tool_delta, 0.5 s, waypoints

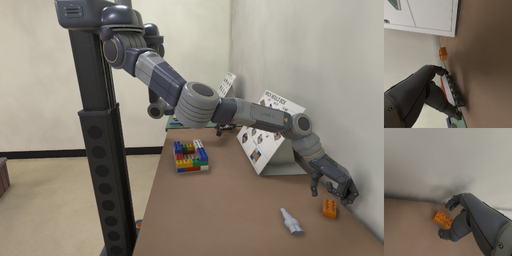R 394 417 564, 0 100 0, 87 0 -49, 58, tips 15 10 124, 24 83 125, 7 84 125, -10 40 66, -22 39 59. L 190 439 1307, -11 57 81, -99 0 -13, 96, tips 15 13 123, 24 -105 124, 6 -106 125, -10 -40 66, -21 -39 59. Base. Camera 465, -1 32 95, 100 3 0

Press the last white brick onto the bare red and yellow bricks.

R500500500500500500499t500500500i500500500m500500500r500500500l501500499 L501501501500500500496t500495501i500506501m500506500r500500500l500500500
